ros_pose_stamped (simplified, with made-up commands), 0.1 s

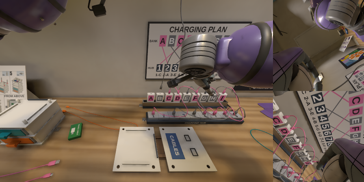R 517 -276 244, -7 -67 -74, 97 -21 10, 14, tips 15 26 124, 15 67 125, 6 43 74, -10 40 66. L 544 -97 530, 79 -61 -6, 61 79 -1, 4, tips 17 -33 106, 18 -60 108, 7 -45 63, -10 -43 57. Base. Head 0 33. Camera 200 0 440, 84 0 -54, 0 -100 0
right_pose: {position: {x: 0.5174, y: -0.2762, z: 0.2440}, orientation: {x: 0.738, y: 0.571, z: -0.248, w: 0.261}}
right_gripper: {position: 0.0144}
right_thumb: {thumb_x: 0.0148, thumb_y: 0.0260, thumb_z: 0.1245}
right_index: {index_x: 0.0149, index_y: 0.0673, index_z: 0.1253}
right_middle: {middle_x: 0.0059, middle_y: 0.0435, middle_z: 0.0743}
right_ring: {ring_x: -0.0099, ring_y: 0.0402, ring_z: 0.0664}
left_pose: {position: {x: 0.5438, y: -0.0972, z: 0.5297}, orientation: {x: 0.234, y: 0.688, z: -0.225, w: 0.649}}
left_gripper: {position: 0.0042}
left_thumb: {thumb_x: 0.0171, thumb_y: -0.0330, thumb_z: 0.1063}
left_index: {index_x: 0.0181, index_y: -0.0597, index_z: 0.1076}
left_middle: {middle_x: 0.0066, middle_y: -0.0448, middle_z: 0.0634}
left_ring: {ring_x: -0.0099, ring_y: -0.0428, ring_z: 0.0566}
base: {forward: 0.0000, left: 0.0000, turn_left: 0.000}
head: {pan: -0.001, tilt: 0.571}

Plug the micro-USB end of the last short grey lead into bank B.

right_pose: {position: {x: 0.5086, y: -0.2137, z: 0.2405}, orientation: {x: 0.722, y: 0.577, z: -0.263, w: 0.276}}
right_gripper: {position: 0.0146}
right_thumb: {thumb_x: 0.0149, thumb_y: 0.0259, thumb_z: 0.1245}
right_index: {index_x: 0.0145, index_y: 0.0677, index_z: 0.1252}
right_middle: {middle_x: 0.0058, middle_y: 0.0441, middle_z: 0.0749}
right_ring: {ring_x: -0.0099, ring_y: 0.0401, ring_z: 0.0668}
left_pose: {position: {x: 0.5435, y: -0.0972, z: 0.5297}, orientation: {x: 0.234, y: 0.688, z: -0.225, w: 0.650}}
left_gripper: {position: 0.0000}
left_thumb: {thumb_x: 0.0172, thumb_y: -0.0371, thumb_z: 0.1043}
left_index: {index_x: 0.0187, index_y: -0.0548, index_z: 0.1055}
left_middle: {middle_x: 0.0066, middle_y: -0.0447, middle_z: 0.0632}
left_ring: {ring_x: -0.0098, ring_y: -0.0424, ring_z: 0.0559}
